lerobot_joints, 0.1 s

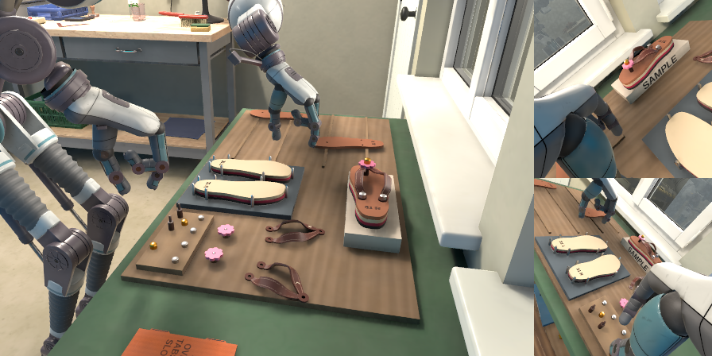R joints 80 93 -66 131 -105 41 -170, 533 -368 136, 0 0 -100, 85 53 0, 12, tips 22 35 153, 23 81 155, 8 55 93. L joints 110 37 -98 111 43 -64 73, 727 10 84, 0 -2 -100, -97 24 0, 47, tips 21 -12 154, 21 -104 154, 9 -54 92. Torso joints 413. Base. Camera 880 -910 464, -21 86 -47, 97 23 0
{"right_j1.pos": 80.0, "right_j2.pos": 93.2, "right_j3.pos": -66.0, "right_j4.pos": 130.8, "right_j5.pos": -104.6, "right_j6.pos": 40.8, "right_j7.pos": -169.6, "right_grip.pos": 10, "right_thumb_x.pos": 21.5, "right_thumb_y.pos": 35.4, "right_thumb_z.pos": 153.5, "right_index_x.pos": 23.3, "right_index_y.pos": 80.6, "right_index_z.pos": 154.5, "right_middle_x.pos": 8.4, "right_middle_y.pos": 54.6, "right_middle_z.pos": 93.2, "left_j1.pos": 110.4, "left_j2.pos": 37.2, "left_j3.pos": -98.0, "left_j4.pos": 110.7, "left_j5.pos": 43.4, "left_j6.pos": -64.2, "left_j7.pos": 72.7, "left_grip.pos": 40, "left_thumb_x.pos": 20.9, "left_thumb_y.pos": -11.6, "left_thumb_z.pos": 153.6, "left_index_x.pos": 21.4, "left_index_y.pos": -103.8, "left_index_z.pos": 154.5, "left_middle_x.pos": 8.9, "left_middle_y.pos": -54.3, "left_middle_z.pos": 92.5, "t1.pos": 412.8, "forward.pos": 0.0, "left.pos": 0.0, "turn_left.pos": 0.0}

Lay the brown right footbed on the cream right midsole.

{"right_j1.pos": 79.9, "right_j2.pos": 93.1, "right_j3.pos": -66.0, "right_j4.pos": 130.7, "right_j5.pos": -104.6, "right_j6.pos": 40.8, "right_j7.pos": -169.7, "right_grip.pos": 10, "right_thumb_x.pos": 21.6, "right_thumb_y.pos": 35.1, "right_thumb_z.pos": 153.9, "right_index_x.pos": 23.2, "right_index_y.pos": 81.1, "right_index_z.pos": 154.6, "right_middle_x.pos": 8.2, "right_middle_y.pos": 54.6, "right_middle_z.pos": 93.5, "left_j1.pos": 109.5, "left_j2.pos": 35.0, "left_j3.pos": -96.6, "left_j4.pos": 108.6, "left_j5.pos": 41.1, "left_j6.pos": -76.8, "left_j7.pos": 88.3, "left_grip.pos": 39, "left_thumb_x.pos": 20.9, "left_thumb_y.pos": -11.7, "left_thumb_z.pos": 153.6, "left_index_x.pos": 21.4, "left_index_y.pos": -103.4, "left_index_z.pos": 154.5, "left_middle_x.pos": 8.9, "left_middle_y.pos": -54.3, "left_middle_z.pos": 92.6, "t1.pos": 412.9, "forward.pos": 0.0, "left.pos": 0.1, "turn_left.pos": 0.0}
